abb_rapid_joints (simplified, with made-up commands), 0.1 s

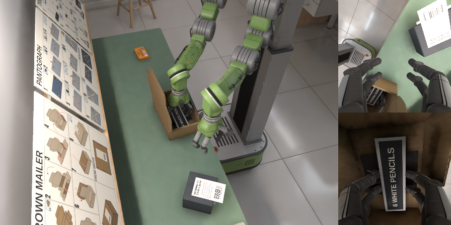R joints -51 38 8 47 143 114 12, 426 240 823, -1 0 -100, -100 -3 1, 50, tips 19 -37 146, 18 30 145, -18 31 146, -18 -35 146. L joints 46 -12 84 37 126 141 -68, 389 511 953, 0 0 -100, 85 53 0, 59, tips 18 37 146, 18 -37 146, -18 -37 147, -18 37 147. Torso joints 733. Base. Camera 697 1133 1919, -16 -63 -76, -97 26 -1
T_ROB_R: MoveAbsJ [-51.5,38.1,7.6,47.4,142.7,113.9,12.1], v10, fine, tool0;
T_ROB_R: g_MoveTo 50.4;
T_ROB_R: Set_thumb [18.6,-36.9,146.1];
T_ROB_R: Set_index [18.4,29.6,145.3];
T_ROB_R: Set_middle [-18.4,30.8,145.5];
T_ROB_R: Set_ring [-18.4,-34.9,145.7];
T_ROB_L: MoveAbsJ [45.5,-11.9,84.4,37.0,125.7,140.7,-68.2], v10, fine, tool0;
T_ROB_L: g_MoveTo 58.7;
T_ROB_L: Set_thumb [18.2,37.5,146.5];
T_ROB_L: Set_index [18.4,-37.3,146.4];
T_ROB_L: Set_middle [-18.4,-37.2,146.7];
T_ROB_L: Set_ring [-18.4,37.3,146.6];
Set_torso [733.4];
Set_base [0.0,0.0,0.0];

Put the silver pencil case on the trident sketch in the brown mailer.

T_ROB_R: MoveAbsJ [-51.5,38.1,7.5,47.4,142.8,113.7,12.2], v10, fine, tool0;
T_ROB_R: g_MoveTo 35.1;
T_ROB_R: Set_thumb [18.6,-30.9,145.1];
T_ROB_R: Set_index [18.4,16.3,142.0];
T_ROB_R: Set_middle [-18.4,17.5,142.3];
T_ROB_R: Set_ring [-18.4,-16.5,141.8];
T_ROB_L: MoveAbsJ [45.5,-11.8,84.3,37.0,125.7,140.7,-68.2], v10, fine, tool0;
T_ROB_L: g_MoveTo 59.2;
T_ROB_L: Set_thumb [18.2,36.9,146.5];
T_ROB_L: Set_index [18.4,-37.6,146.4];
T_ROB_L: Set_middle [-18.4,-37.2,146.8];
T_ROB_L: Set_ring [-18.4,37.2,146.6];
Set_base [0.1,-0.1,0.0];
